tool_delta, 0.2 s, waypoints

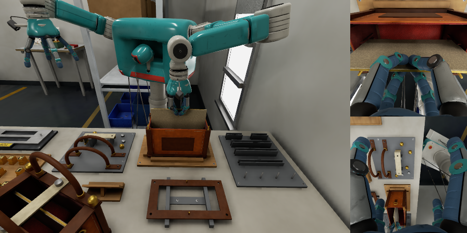R -420 145 586, 0 100 -1, 71 0 71, 126, tips 0 -73 123, 72 0 123, 0 72 123, -72 0 123. L 21 296 510, 3 100 1, -70 3 -71, 5, tips 0 9 122, 9 0 123, 0 -9 123, -9 0 122. Base. Camera 1306, 1 53 85, 100 -3 0

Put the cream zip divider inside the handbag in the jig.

R501500500t500500500i500500500m500500500r500500500 L499501548500500500495t500483489i473500480m501527480r525500481 B500500500
